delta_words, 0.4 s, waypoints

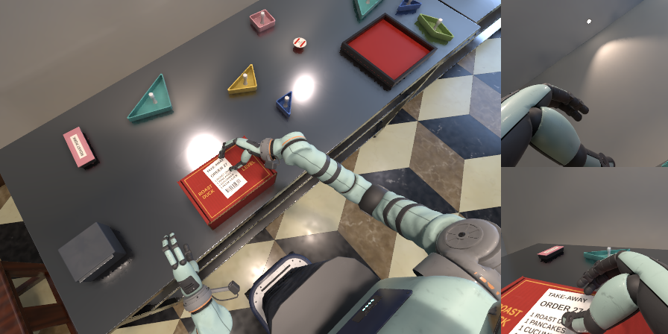R -75 708 312, -69 61 -40, -61 -19 77, 34, tips 12 16 104, 18 62 105, 3 63 105. L -177 651 76, -40 34 85, 30 93 -23, 60, tips 13 -3 105, 18 -75 105, 3 -75 105. Base. Camera 826, -1 92 38, 100 1 0

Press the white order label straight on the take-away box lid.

R right 4 up 5 near 1 tipaway 0 open 1t501499500i500502500m500501500 L right 1 near 1 close 1t500499500i500500500m500501500
